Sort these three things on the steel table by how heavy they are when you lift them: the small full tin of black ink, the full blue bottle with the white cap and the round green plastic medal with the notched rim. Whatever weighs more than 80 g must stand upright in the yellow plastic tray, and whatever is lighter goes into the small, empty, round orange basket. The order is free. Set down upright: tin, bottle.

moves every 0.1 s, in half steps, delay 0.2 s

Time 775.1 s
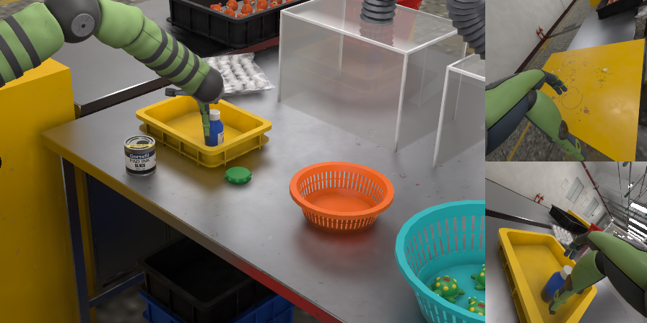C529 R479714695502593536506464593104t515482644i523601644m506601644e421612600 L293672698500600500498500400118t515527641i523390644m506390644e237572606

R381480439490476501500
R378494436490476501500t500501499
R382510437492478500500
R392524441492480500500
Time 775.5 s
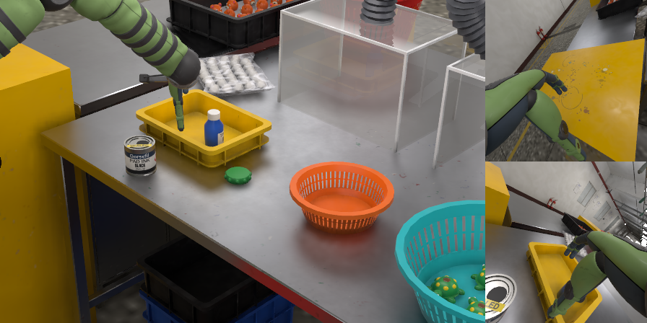C529 R460707685499595531494469595107t515479643i523601644m506602644e414598593 L293672698500600500498500400118t515527641i523390644m506390644e237572606

R419534457493484501500
R447536473496488501500
R474528486496492501500
R487514493
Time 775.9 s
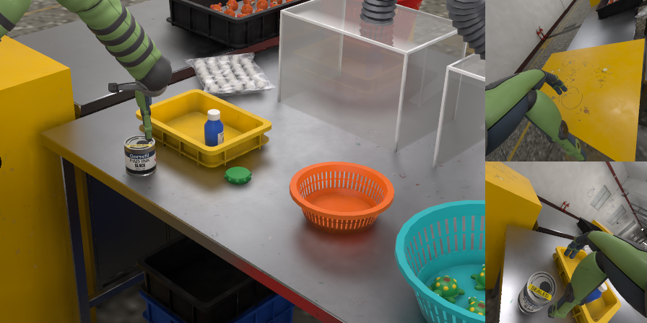C529 R443711676496596527483473595106t515481642i523601644m506602644e412594590 L293672698500600500498500400118t515527641i523390644m506390644e237572606

hold
hold
hold
hold
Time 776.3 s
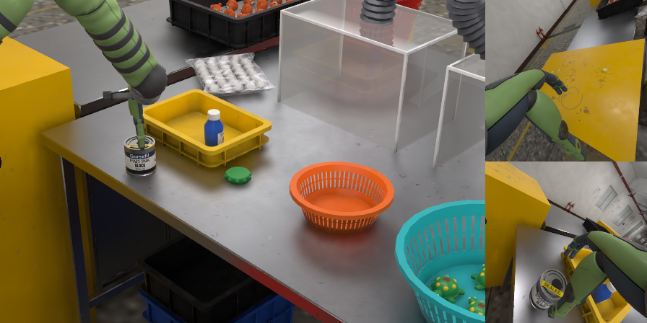C529 R441714675495597525481474595106t515481642i523601644m506602644e413595590 L293672698500600500498500400118t515527641i523390644m506390644e237572606

R499516499
R499536499t500504500i500497500m500497500
R499562499t500504501i500498500m500499500
R500574500501500499500t500512503i499493501m500496500
R499570499t500501500i500498500
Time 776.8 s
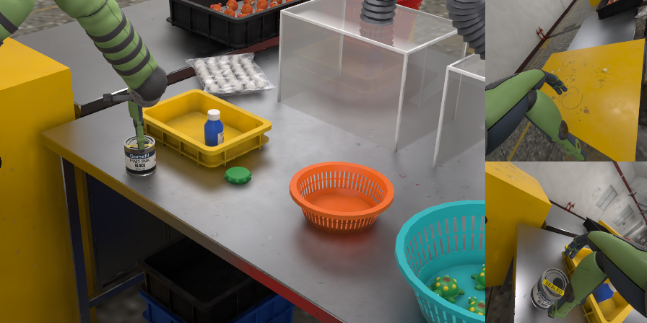C529 R441717675495597525481474595104t515481643i523601644m506601644e414596591 L293672698500600500498500400118t515527641i523390644m506390644e237572606

R499552499t500506501i500496500
R499528499t500496499i500501500
R499512499t500497499i500501500
hold
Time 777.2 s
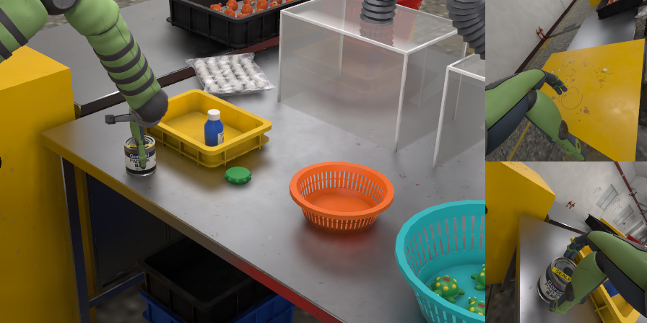C529 R441730675495597526481474595093t515489644i523595644m506598644e419605595 L293672698500600500498500400118t515527641i523390644m506390644e237572606

Rt500499502i500498500m500497500
Rt500506501i500492500m500492500
Rt500515500i500489500m500488500
Ri500489500m500488500
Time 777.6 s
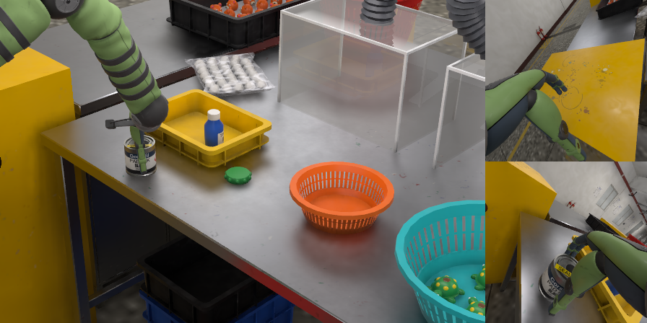C529 R441731675495597526481474595096t515485645i523595644m506596644e419606595 L293672698500600500498500400118t515527641i523390644m506390644e237572606

Rt500500498i500495500m500495500
Rt501498497i500501500m500496500
Rt501502501i500497499m500498499
Rt500516506i499488498m500493498
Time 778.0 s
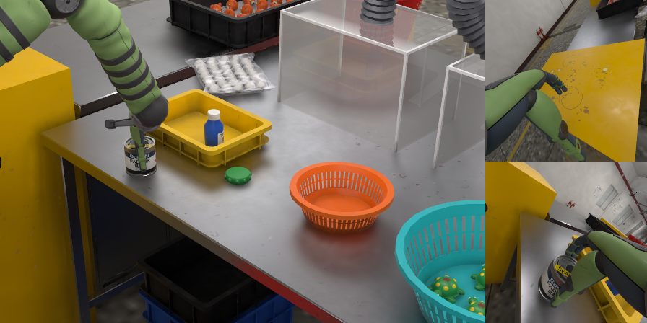C529 R441731675495597526481474595082t514489644i523587644m506586644e419606595 L293672698500600500498500400118t515527641i523390644m506390644e237572606

Rt500528507i499480497m500489498
Rt500530505i499479497m500488498
R497494497i498480497m500488498
R497482497
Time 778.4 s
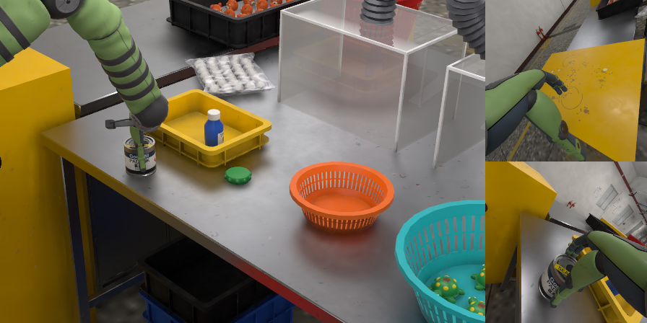C529 R441731675495597526481474595072t515497648i523584644m506584644e419606595 L293672698500600500498500400118t515527641i523390644m506390644e237572606

R499466499
R499442499t502524502
R499426499
R497422500
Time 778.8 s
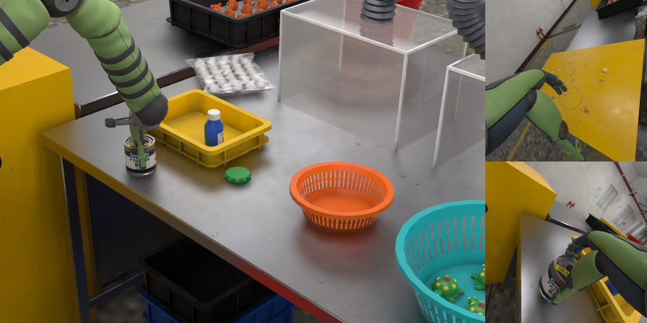C529 R441728675495597526481474595071t514497648i523584644m506584644e418603593 L293672699500600500498500400118t515527641i523390644m506390644e237572606

R497434500
R497458497
hold
R497490497
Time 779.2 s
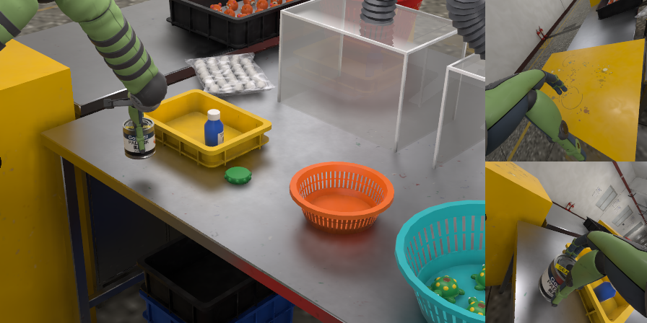C529 R441717675495597526481474595074t514495647i523585644m506585644e414597591 L293672698500600500498500400118t515527641i523390644m506390644e237572606

hold
R499494499
hold
R503490506500502500500
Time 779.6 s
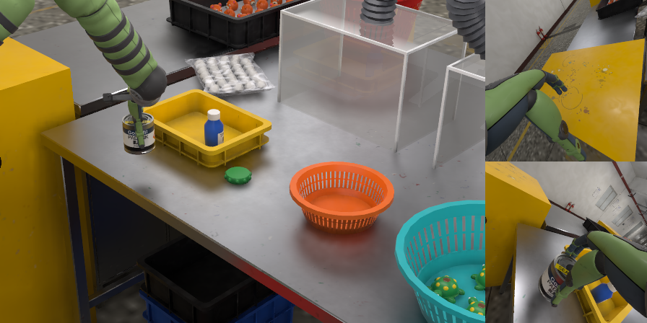C529 R441715675495597526481474595074t514495647i523585644m506585644e413595590 L293672698500600500498500400118t515527641i523390644m506390644e237572606

R509480517500506500500
R520474539500510500500
R536476563500516500500
R547482586500520500500
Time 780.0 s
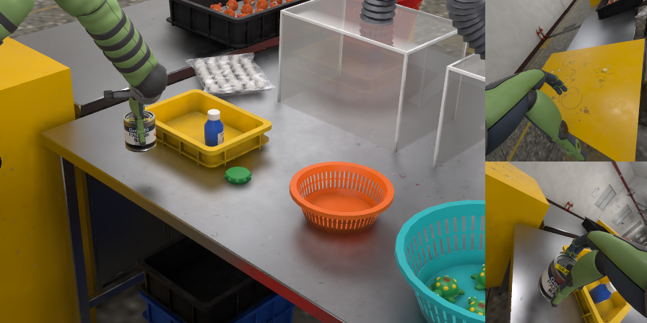C529 R443713678496597526483474595074t514495647i523585644m506585644e413595591 L293672698500600500498500400118t515527641i523390644m506390644e237572606

R554488599501522499500
R559490606501524499500
R559492608501526499500
R560498610501526499500
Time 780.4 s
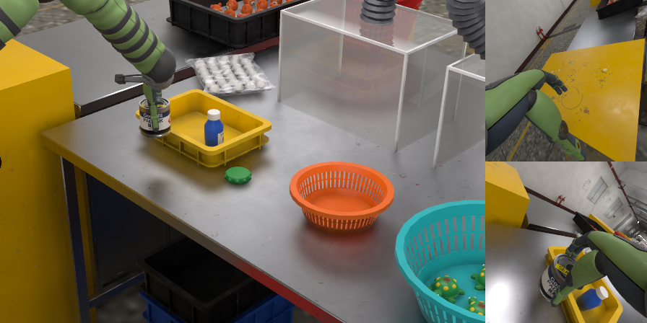C529 R452712694499597526495474597074t514495647i523585644m506585644e413601599 L293672699500600500498500400118t515527641i523390644m506390644e237572606

R559506608501526499500
R554524601501524499500
R549548590501524499500
R536566569501520499500
